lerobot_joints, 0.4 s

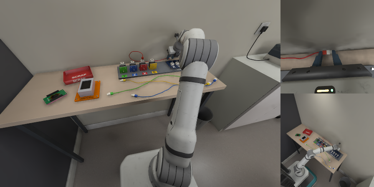R joints 25 33 71 20 47 -37, 747 -253 16, 56 2 -83, 4 -100 1, 32. Torso joints 226. Base. Head -10 45. Camera 4 135 400, 70 -13 -71, -18 -98 0
{"j1.pos": 24.6, "j2.pos": 32.9, "j3.pos": 70.7, "j4.pos": 20.1, "j5.pos": 46.9, "j6.pos": -37.2, "grip.pos": 29, "t1.pos": 225.7, "forward.pos": 0.0, "left.pos": 0.0, "turn_left.pos": 0.0, "pan.pos": -10.5, "tilt.pos": 45.0}

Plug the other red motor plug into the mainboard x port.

{"j1.pos": 24.1, "j2.pos": 27.6, "j3.pos": 73.5, "j4.pos": 15.3, "j5.pos": 47.4, "j6.pos": -28.3, "grip.pos": 1, "t1.pos": 225.7, "forward.pos": 0.0, "left.pos": 0.0, "turn_left.pos": 0.0, "pan.pos": -10.5, "tilt.pos": 45.0}
